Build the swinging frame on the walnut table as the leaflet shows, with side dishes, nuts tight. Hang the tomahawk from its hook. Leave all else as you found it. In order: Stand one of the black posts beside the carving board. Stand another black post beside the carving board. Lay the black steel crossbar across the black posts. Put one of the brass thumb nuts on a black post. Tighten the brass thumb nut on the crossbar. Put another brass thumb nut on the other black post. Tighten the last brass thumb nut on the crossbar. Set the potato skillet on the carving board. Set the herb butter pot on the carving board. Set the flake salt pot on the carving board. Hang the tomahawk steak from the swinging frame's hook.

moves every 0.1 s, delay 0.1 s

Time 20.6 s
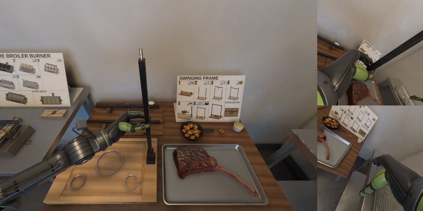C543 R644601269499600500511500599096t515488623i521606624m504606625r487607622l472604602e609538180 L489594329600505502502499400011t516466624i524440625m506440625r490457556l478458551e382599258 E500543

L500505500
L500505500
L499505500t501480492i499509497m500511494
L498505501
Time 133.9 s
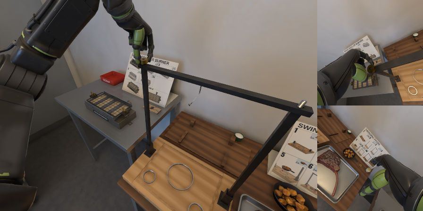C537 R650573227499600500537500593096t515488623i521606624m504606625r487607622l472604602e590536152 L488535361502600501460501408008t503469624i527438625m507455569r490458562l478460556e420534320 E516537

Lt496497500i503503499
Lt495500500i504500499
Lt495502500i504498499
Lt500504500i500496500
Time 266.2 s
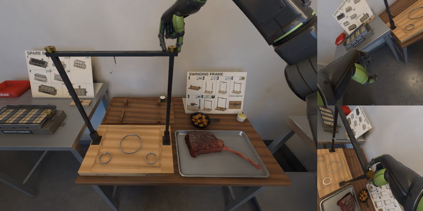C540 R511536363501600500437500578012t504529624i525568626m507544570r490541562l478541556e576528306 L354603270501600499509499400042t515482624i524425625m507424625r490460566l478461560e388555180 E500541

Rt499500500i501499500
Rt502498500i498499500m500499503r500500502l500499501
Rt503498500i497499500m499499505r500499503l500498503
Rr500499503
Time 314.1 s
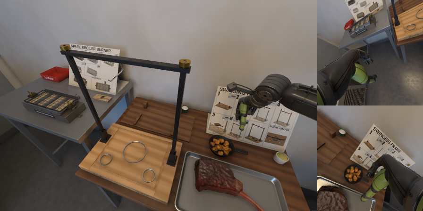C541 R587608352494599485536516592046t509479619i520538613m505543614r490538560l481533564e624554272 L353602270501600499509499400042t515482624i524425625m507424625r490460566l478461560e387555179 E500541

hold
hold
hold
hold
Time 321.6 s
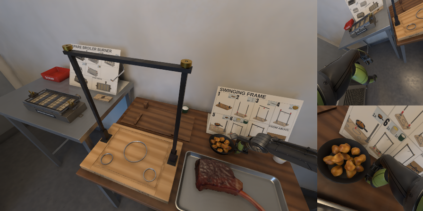C540 R610672351493599491535511593000t518535623i519544615m505541609r491531571l481533580e621577271 L354602270501600499509499400042t515482624i524425625m507424625r490460566l478461560e387555180 E500541

Rm499491490r500499505l502501502
hold
hold
R500496500m501496495r500501502l501501499
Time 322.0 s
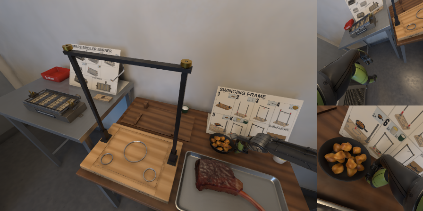C540 R610672351493599491535511593000t518535622i520544615m505540608r491530572l481533582e621577272 L354602270501600499509499400042t515482624i524425625m507424625r490460566l478461560e387555180 E500541

Rm501494492r500501503
Rm502492491r500501504l501501498
R500498499m502491490r500500506
Rr499500506l502500500
R500494499502500501500m501491489l502500501
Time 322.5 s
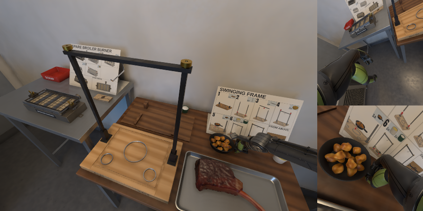C540 R610671351493599491535511593000t518536622i520545615m505540608r491531572l480533580e621577271 L354602270501600499509499400042t515482624i524425625m507424625r490460566l478461560e387555180 E500541

R500481498508496502500
R498467497512493503500m500497496r500500502
R493453494511492503500m499495494r501501504l502501502
R485444489507490503500m499493492r501501506l501502503
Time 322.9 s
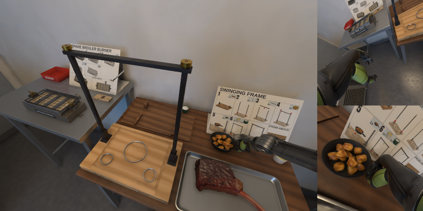C541 R609663350493600501529501596000t518537622i519546615m505541609r491531570l481532579e626572263 L354602270501600499509499400042t515482624i524425625m507424625r490460566l478461560e387555179 E500541

R474449483503486502500m499491490r500501507l501502505
R465459478501483502500t501529485r499501508l501503505
R459469474500482502500m501491489r498502508l501503505
R458472472501482502500m502491490r498502508l500503503
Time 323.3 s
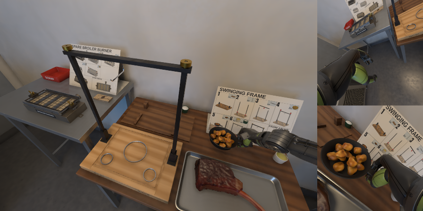C540 R598644343492600503509498600000t518537622i519546615m505541609r491531572l481533582e630564254 L354602270501600499509499400042t515482624i524425625m507424625r490460566l478461560e387555180 E500541

R456478470501482502500
R455484469500483502500
R454490469500485502500
R453496469500487502500
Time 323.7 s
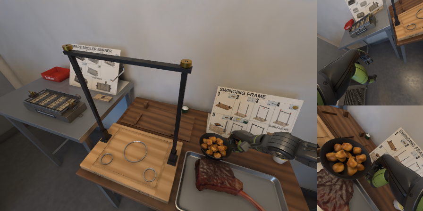C540 R576637329493600501481497598000t518537622i519546615m505541609r490531572l480534583e631562250 L354602270501600499509499400042t515482624i524425625m507424625r490460566l478461560e387555180 E500541

R453501469500489503500e497503507
R452505470499492503500e496506513
R452507473499495502500
R451509474499497502500
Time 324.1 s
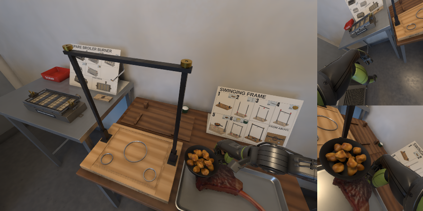C540 R559638318492600501469497595000t518537622i519546615m505541609r490531572l480534583e630566256 L354602270501600499509499400042t515482624i524425625m507424625r490460566l478461560e387555180 E500541

R450509477500499503500
R449507480500500504500
R448505483499502504500e471534537
R447504485499504503500e461537541
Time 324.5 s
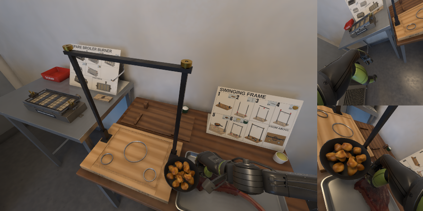C540 R537643309492600501468497595000t518537622i519546615m505541609r490531572l480534583e621580270 L354603270501600499509499400042t515482624i524425625m507424625r490460566l478461560e387555180 E500541

R446502488500505503500e452539540
R445499492500506503500e444538536
R445496497499508502500e437534532
R445494503499510502500e432529527
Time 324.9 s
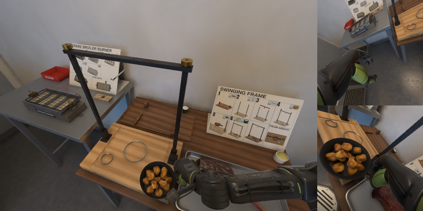C540 R514644305492600502477496597000t518537622i519546616m505541609r490531572l480534583e597596287 L354602270501600499509499400042t515482624i524425625m507424625r490460566l478461560e387555180 E500541

R447492510500512503500e431522522
R451491519500515503500e435515518
R460491530500517503500e443508512
R472493540500518502500e455500510
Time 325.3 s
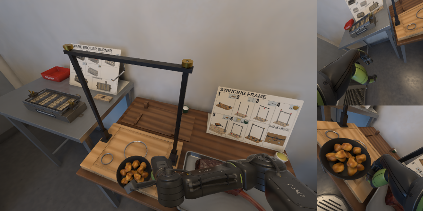C540 R492643311493600503496497600000t518537622i519546616m505541609r490531572l480534583e570604295 L354602270501600499509499400042t515482624i524425625m507424625r490460566l478461560e388555180 E500541

R488497548501519502500
R500502552501518502500
R508512548501515503500m500497496r501500501l502499498
R510519537501511503500m499495493r503499502l503499496
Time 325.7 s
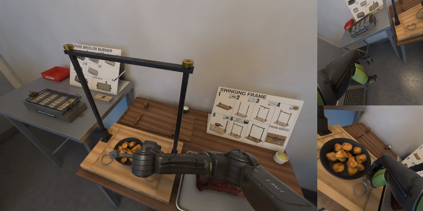C541 R488644331495600504523497597000t518537621i519546616m505541609r490531572l480534583e561603297 L355603270501600499509499400042t515482624i524425625m507424625r490460566l478461560e388555180 E500541

R508521519502506502500m499493491r504498503l504499494e497503498
R503515506502502502500m499491489r503499504l504500496
R501506499r500500506l503500500
Rm501491489r497502509l501501505
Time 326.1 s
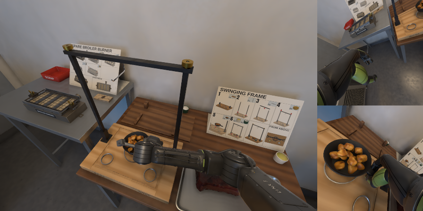C541 R490654339495600505531497595000t519537622i519546616m505540608r494530569l483532577e560604296 L354603270501600499509499400042t515482624i524425625m507424625r490460566l478461560e388555179 E500541

Rm502491489r496503510l499502506
hold
hold
R501496499502500502500
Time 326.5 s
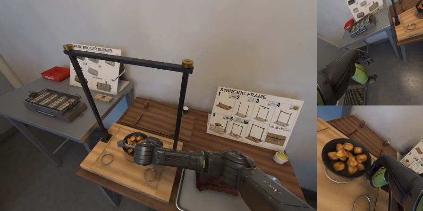C541 R490654339495600505531497595000t518537621i519546616m505540608r491531571l481532581e560604296 L354603270501600499509499400042t515482624i524425625m507424625r490460566l478461560e388555180 E500541

R501497499
R501497499502500503500
R501497500
hold
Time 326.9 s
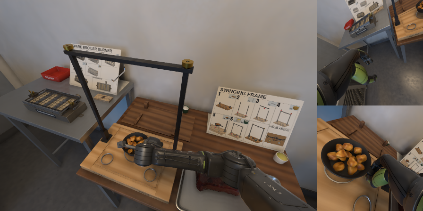C541 R490654339494600506531496595000t518537621i519546616m505540608r491531571l480533581e561605296 L354603270501600499509499400042t515482624i524425625m507424625r490460566l478461560e388555180 E500541

hold
R501499500501498501500
R502501500501496499500
R502503500501495499500
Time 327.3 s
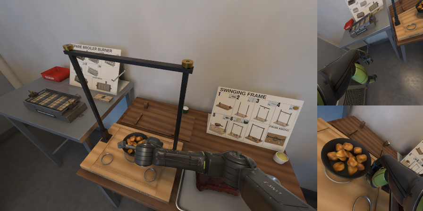C541 R490655339497600506527495596000t518537621i519546616m505540608r491531571l480533581e561604296 L354603270501600499509499400042t515482624i524425625m507424625r490460566l478461560e388555180 E500541

R501502501501494499500
R501502501501494499500
R502502501501495500500
R502503500501496500500
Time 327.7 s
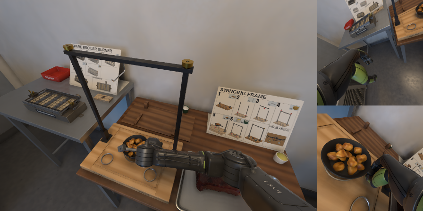C541 R490658339500600505520495598000t518537621i519546616m505540608r491531571l480533581e561604296 L354603270501600499509499400042t515482624i524425625m507424625r490460566l478461560e388555179 E500541

R501503500501497500500
R500503500501498501500
R499503500501499503500
R498503500502500504500
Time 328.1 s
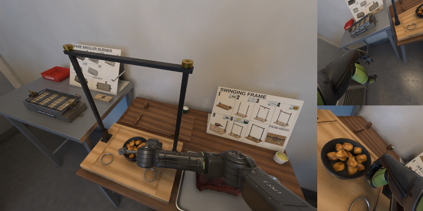C541 R490661340501600506516494599000t518537621i519546616m505540608r491531571l480533581e561605296 L354603270501600499509499400042t515482624i524425625m507424625r490460566l478461560e388555179 E500541

R498502499502500505500
R500500499
R500498499
hold
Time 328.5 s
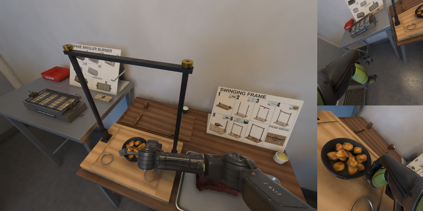C540 R490662340499600507516494598000t518537621i519546616m505540608r491531571l480533581e561606295 L354603270501600499509499400042t515482624i524425625m507424625r490460566l478461560e388555180 E500541

hold
Rt500508496i499506504m499506506r500501494l503499494
Rt497479501i498511505m499511509r501500491l503496491
Rt497477502i497512505m499511509
Rt498475502i497511503m500512508
R502502500499500499500t499490500i498510501m500513507
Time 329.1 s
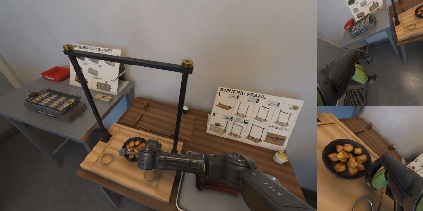C540 R489661340497600507516493598020t515519623i517558621m504551618r492531563l482529573e562606295 L354603270501600499509499400042t515482624i524425625m507424625r490460566l478461560e388555180 E500541

Rt500502499i498509500m500514506
Rt500509500i499509501m499512504
Rt501516499i500511501m499510501
Rt502520497m499508499
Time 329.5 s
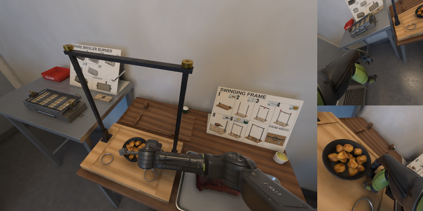C540 R489662340498600506516494598035t515518623i516569622m503567625r492531563l482528573e561606296 L354603270501600499509499400042t515482624i524425625m507424625r490460566l478461560e388555180 E500541

Rt502518496i500505500m499504499
Rt500504499i500501500m500502500
Rt498485503i502499501
R501498499t498477504i507504503m504507501r498509503l500505492
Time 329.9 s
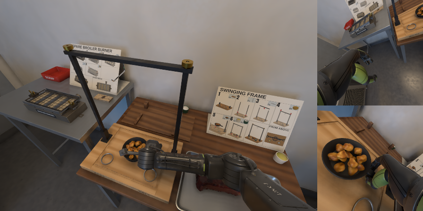C540 R490662340499600506516494598026t517534620i516576623m502573624r492531563l482528573e561606295 L354603270501600499509499400042t515482624i524425625m507424625r490460566l478461560e388555180 E500541

R500495496t499468503i505516503m504519501l498509486
R500491492t499469500i505516501r499507503l498509489
R500482492t500480499e501494505
R500472493499500500500t500496500r500501501e502489508
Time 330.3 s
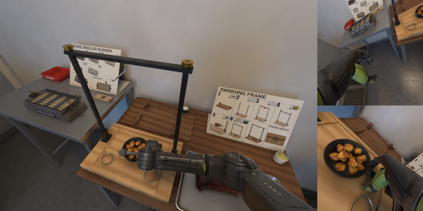C540 R489659338498600506516494598077t515499624i523591626m506591626r490539566l479537560e562605296 L354603270501600499509499400042t515482624i524425625m507424625r490460566l478461560e388555180 E500541

R498462490497498502500t500504501l500501500e503488509
R496455485495496504500t500506501e504488509
R495454479493495505500e504489508
R495455473491495506500e503490506
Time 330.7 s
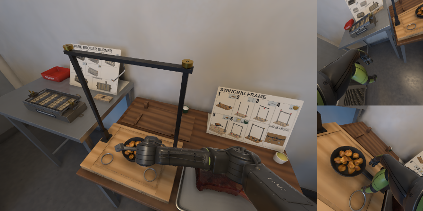C540 R487640331493600500512501599077t515501624i524592625m506592626r490540566l479539559e564599300 L354602270501600499509499400042t515482624i524425625m507424625r490460566l478461560e388555180 E500541

R497456469489494507500e503490505
R500459466488494508500e507484508
R507466463487496509500e514485507
R517474461486497508500e524484505
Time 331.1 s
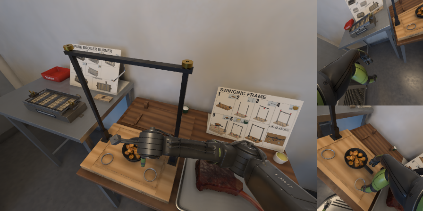C540 R486625319484598485504516599076t515501624i524592625m506592626r490540566l479539559e568594302 L354603270501600499509499400042t515482624i524425625m507424625r490460566l478461560e388555180 E500541

R529487463485500507500e538483500
R540498468486503506500e548491489
R548508477488505505500e553502476
R551515486490506503500e556505468
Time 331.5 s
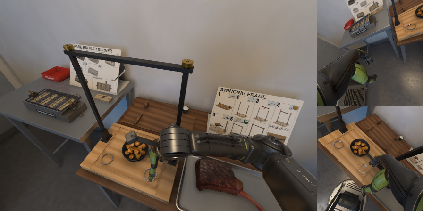C540 R499620304474591468503534594076t515501624i524592625m506592626r490540566l479539559e588591297 L354603270501600499509499400042t515482624i524425625m507424625r490460566l478461560e388555180 E500541

R552517493492507501500
R553517499494507501500
R553516504495507500500
R553514508495508499500
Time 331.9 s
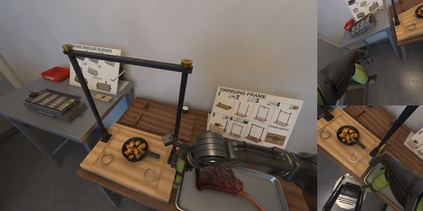C540 R521627301468586461512544589076t515501624i524592625m506592626r490540566l479539559e610589280 L354602270501600499509499400042t515482624i524425625m507424625r490460566l478461560e388555180 E500541

R552512511496508499500
R553511514497508498500
R553509516498508498500
R552507517498508498500
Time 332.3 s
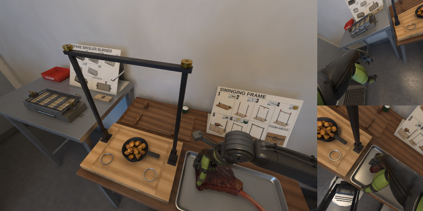C540 R543632306465585460523549584076t515501624i524592625m506592626r490540566l479539559e623581265 L354602270501600499509499400042t515482624i524425625m507424625r490460566l478461560e387555180 E500541

R551505518498508497500
R550504520499507497500
R550503521499507497500
R551502522499508497500
